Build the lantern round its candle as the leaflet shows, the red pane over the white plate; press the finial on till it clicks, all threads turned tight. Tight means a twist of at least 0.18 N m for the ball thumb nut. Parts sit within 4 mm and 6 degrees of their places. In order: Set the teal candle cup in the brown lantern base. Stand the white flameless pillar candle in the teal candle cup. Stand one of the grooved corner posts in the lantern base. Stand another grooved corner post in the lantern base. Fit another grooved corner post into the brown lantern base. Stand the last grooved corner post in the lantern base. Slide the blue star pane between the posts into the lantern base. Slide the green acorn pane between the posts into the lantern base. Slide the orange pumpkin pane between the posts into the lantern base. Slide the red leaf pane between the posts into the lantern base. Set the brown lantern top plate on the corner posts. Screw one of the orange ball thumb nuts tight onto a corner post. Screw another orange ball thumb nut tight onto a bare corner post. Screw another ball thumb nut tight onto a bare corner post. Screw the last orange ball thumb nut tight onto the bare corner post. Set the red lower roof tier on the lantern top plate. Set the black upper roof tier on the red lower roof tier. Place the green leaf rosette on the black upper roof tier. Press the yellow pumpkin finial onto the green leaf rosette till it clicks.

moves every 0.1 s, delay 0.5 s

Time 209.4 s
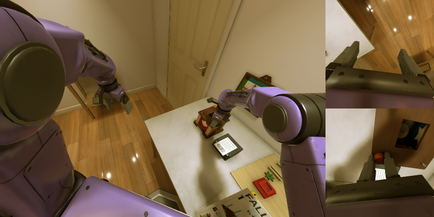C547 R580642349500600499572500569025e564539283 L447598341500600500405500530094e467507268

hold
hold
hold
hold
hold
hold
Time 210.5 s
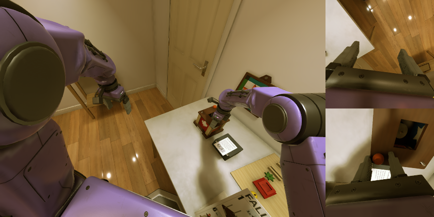C547 R580642349500600500573500569042e564539282 L447598341500600500405500530094e467507268

R537509431500481500500
R539515429499480500500
R538516429499480500500
R538516429499481500500
R537516428500481500500
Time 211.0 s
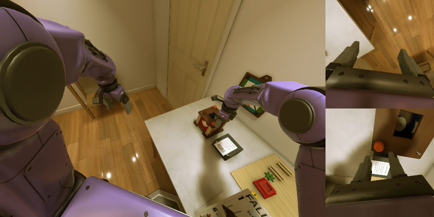C547 R584634343500600500569500573042e565530276 L447598341500600500405500530094e468507268

R538516428500481500500
R538516428499480500500
R538516429499480500500e539498464
R538516429499481499500e538501462
R538516429499481499500
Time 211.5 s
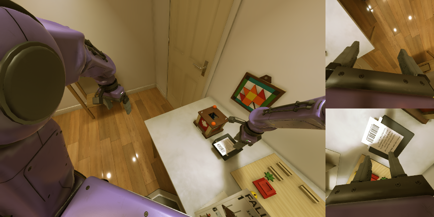C547 R600639313500600500545500589042e578520263 L447599341500600500405500530094e467507268

R538516428499481499500
R539516428499481500500
R539516428499481500500
R540516428499481499500
R540516428499481499500e521514456
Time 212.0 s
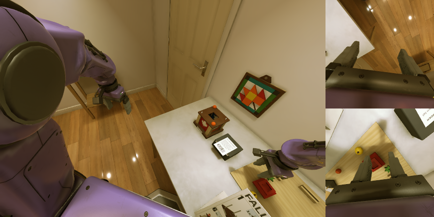C547 R616646283500600501517499598042e595517248 L447599341500600500405500530094e467507268

R540516428499481499500e518515462
R540516428499481499500e515516466
R540516427499481499500e514517474
R540515428499481499500e514518481
R537514433499482499500e514518487
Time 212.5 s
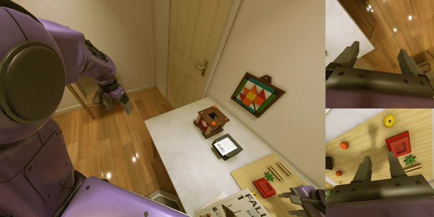C547 R632653253499600501489499599042e609521228 L447599341500600500405500530094e467507268

R532512443499485499500e513518490
R521508463499490499500e509513495
R511503481e504507499
R504500494e501502501
Re500500501
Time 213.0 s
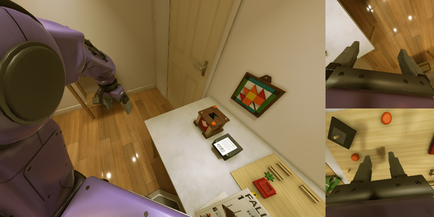C547 R648660222499600501461499592042e616528213 L447598341500600500405500530094e467507268

hold
hold
R500514500500498500500e507511504
R500528500500496500500e514521506
R499533499500496500500e516526507
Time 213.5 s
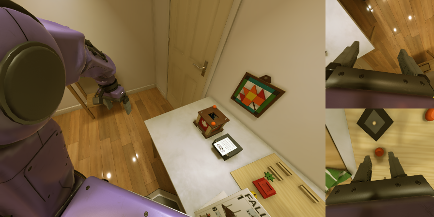C547 R657664207500600500448499586042e619533210 L447598341500600500405500530094e467507268

R501528500e513522506
R500517499e508514504
R500508500
hold
hold
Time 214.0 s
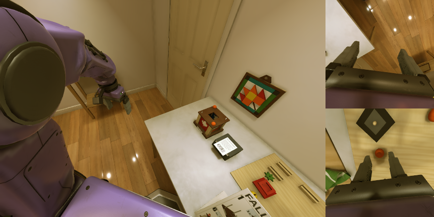C547 R657667207500600500447500585042e622536211 L447598341500600500405500530094e467507268

hold
hold
R500500500500500500472
hold
hold
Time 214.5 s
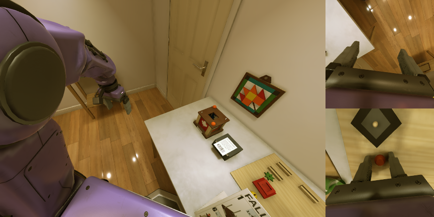C547 R657675207500600500445500583042e625543213 L447599341500600500405500530094e467507268

hold
R500492500
R500479501500499500500e491483508
R495469515500490500500e486474519
R486469537500474500500e483471528
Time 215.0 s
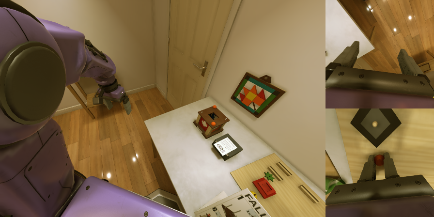C547 R657675207500600500445500583023e625543213 L447599341500600500405500530094e467507268

R479474559500459500500e482472533
R475479571500450500500
R474481575500446501500
R473482576500445501500
R473482576500445501500
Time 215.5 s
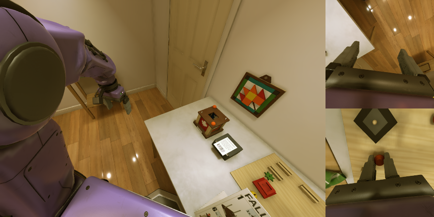C547 R656668210500600500440500580023e622538215 L447598341500600500405500530094e467507268

R472481576500446500500
R473481576501446500500
R473481576501446500500
R474481576500446501500
R474482576500446501500
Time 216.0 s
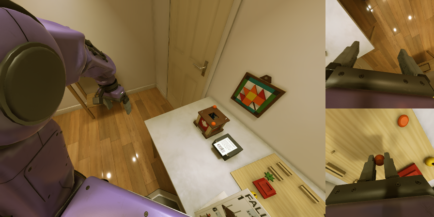C547 R646659240500600500402500518023e615528230 L447598341500600500405500530094e467507268

R474482577500446500500
R474481577501446500500
R474481577501446500500e498509520
R474481576501446501500e500513521
R473481576501446501500e501518524
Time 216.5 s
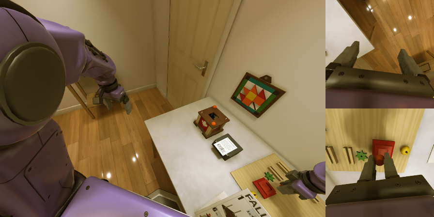C547 R634651272500600499419500441023e606523242 L447598341500600500405500530094e467507268

R473481576501446501500
R474481576501446500500
R474481576501446500500
R474482576501447500500
R474482576501447500500
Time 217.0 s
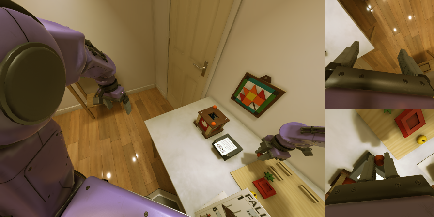C547 R623643305500600499488499401023e604526251 L447599341500600500405500530094e467507268

R476484570501451501500
R479486559501458501500
R484490544501468500500
R490493531501478500500
R494496519501487500500
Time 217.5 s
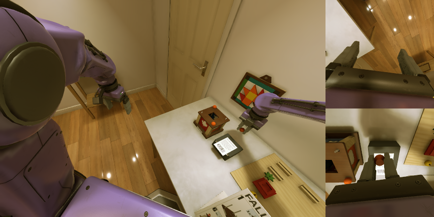C547 R612635338500600499563499422023e603537264 L447598341500600500405500530094e467507268

hold
hold
hold
hold
R500511500500497500500
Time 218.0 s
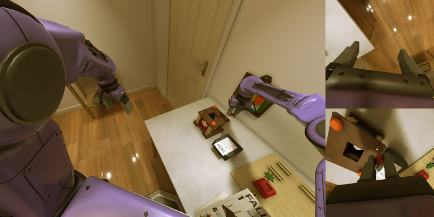C547 R604630359500600499594500465023e596552278 L447598341500600500405500530094e467507268

R500523500500495500500
R500528500
R501525500
R501519501
R500515500500504500500
R499508500500525499500
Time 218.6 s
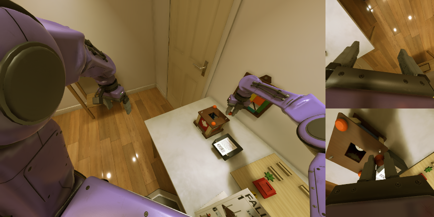C547 R604632361500600500595500470023e594554280 L447598341500600500405500530094e467507268

R499504499500548499500
R500501499500566500500
R500500500500573500500
R499500500500575500500
R499501500500576500500e492497503
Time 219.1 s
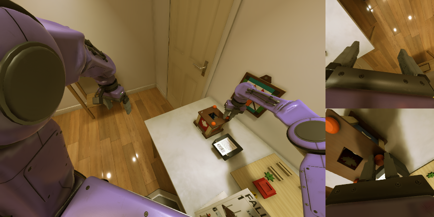C547 R604641361500600500595500470023e594560282 L447598341500600500405500530094e467507268

R499501500500575500500
R499501500500575500500
R499501500500575500500
R499501500500576500500
R499501500500576500500
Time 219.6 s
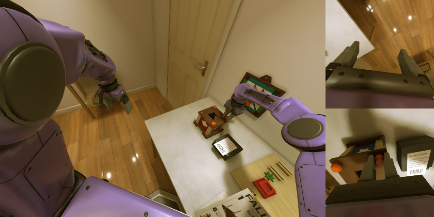C547 R604641361500600500528500404023e590558283 L447598341500600500405500530094e467507268

R499500500500576500500
R499501500499575500500
R499501500500575500500
R499501500500575500500
R499501500500576500500
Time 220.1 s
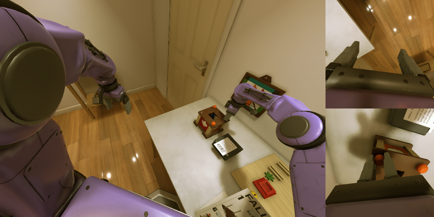C547 R604641361500600500426500433023e586556284 L447598341500600500405500530094e467507268

R499501500500576500500
R499500500500576500500
R499500500500575500500
R499500500500575500500
R499501500500575500500
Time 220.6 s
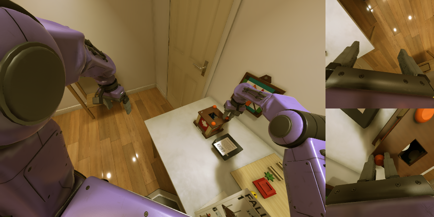C547 R604641361500600500407500537023e582556286 L447598341500600500405500530094e467507268

R499501500500576500500
R499501500500576500500
R499501501500571500500
R500500501500550500500
R500500501501527500500
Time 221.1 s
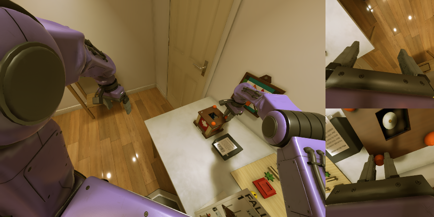C547 R604641361500600500493500600023e577556287 L447598341500600500405500530094e467507268

hold
hold
R500500501500500500500
hold
hold
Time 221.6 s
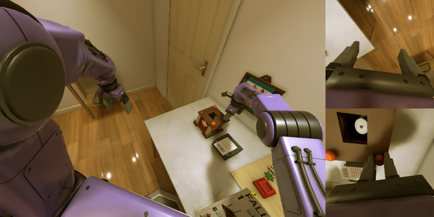C547 R604641361500600499578500562023e574557288 L447598341500600500405500530094e467507268

hold
R499500501500475500513
R499499501500450500500
R499499501500431500500
R500499500501426500500
R500500499501425500500
R500500499500424500500
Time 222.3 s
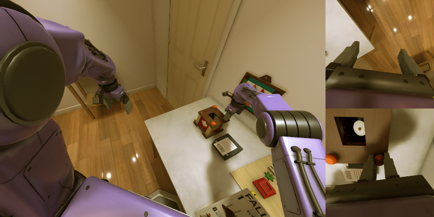C547 R604641361500600500581500559023e574557288 L447598341500600500405500530094e467507268

R500500499500424500500
R500500501500424500500
R500500500500425500500
R500500500500425500500
R500500499500425500500
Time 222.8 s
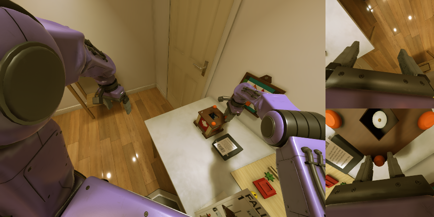C547 R604641361500600500505500600036e577556287 L447598341500600500405500530094e467507268

R500500500500424500500
R500500500500424500500
R500500500500425500500
R500500500500425500500
R500500500500425500500
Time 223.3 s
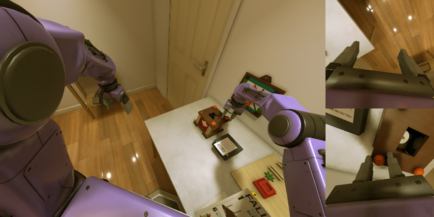C547 R604641361500600500412500548036e582556286 L447598341500600500405500530094e467507268

R500499500500424500500
R500499500500424500500
R500499500501425500500
R500500500501425500500
R500500500500425500500
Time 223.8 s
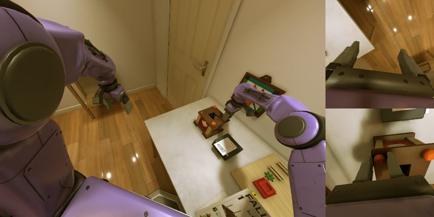C547 R604641361499600500419499442036e586557284 L447598341500600500405500530094e467507268

R500500499500425500500
R500500500500425500500
R500500500501429500500
R500500500500449500500
R500500500500473500500
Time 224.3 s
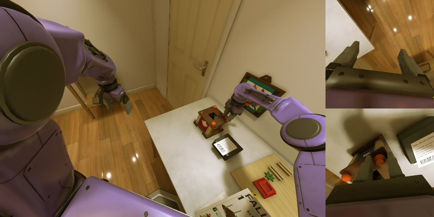C547 R604641361500600500517500401036e591558283 L447598341500600500405500530094e467507268

R500500500
hold
hold
hold
R500500500500502500477
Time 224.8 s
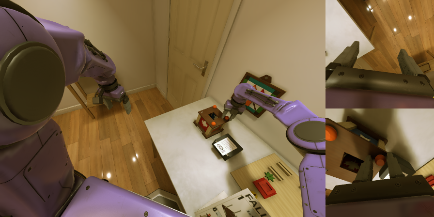C547 R604641361500600500594500465036e594560282 L447598341500600500405500530094e467507268

R500500500500506500500
R499500500500526500500
R499500500500547500500
R499499500500565500500
R500500499500572500500
R500500500500575500500
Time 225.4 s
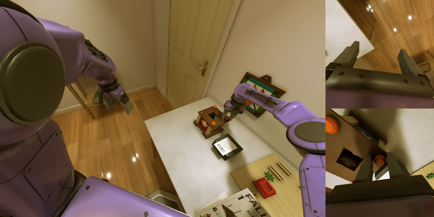C547 R604641361500600500596500472036e594561282 L447598341500600500405500530094e467507268

R500500500500575500500
R499500500500575500500
R499500500500575500500
R499500500500576500500
R500500500500576500500
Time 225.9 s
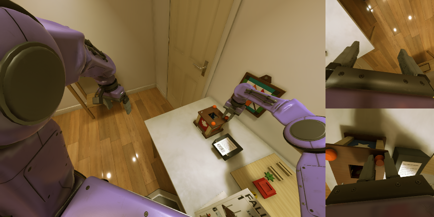C547 R604641361500600500558500419025e592559282 L447598341500600500405500530094e467507268

R500500500500576500500
R500500500500575500500
R500500500500575500500
R500500500500575500500
R500500500500576500500
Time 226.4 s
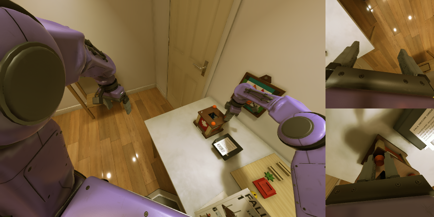C547 R604641361500600500452500412025e587557284 L447598341500600500405500530094e467507268

R500500500500576500500
R500500500500576500500
R500500500500575500500
R500500500500575500500
R500500500500575500500
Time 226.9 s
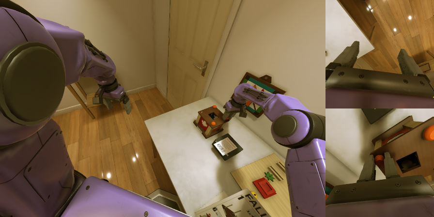C547 R604642361500600500400500504025e583556285 L447598341500600500405500530094e467507268

R500500500500576500500
R500500500500576500500
R500500500500576500500
R500500500500571500500
R500500500500550500500
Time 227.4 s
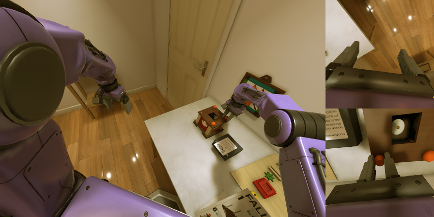C547 R604642361500600500461500592025e578556287 L447598341500600500405500530094e467507268

R500500500500527500500
hold
hold
hold
hold
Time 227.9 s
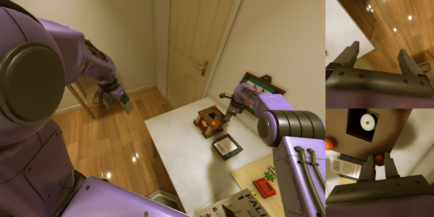C547 R604642361500600500565500576025e575557288 L447598341500600500405500530094e467507268

R500500500500475500511
R500500500500450500500
R500499500500431500500
R500499499500426500500
R500499499500425500500
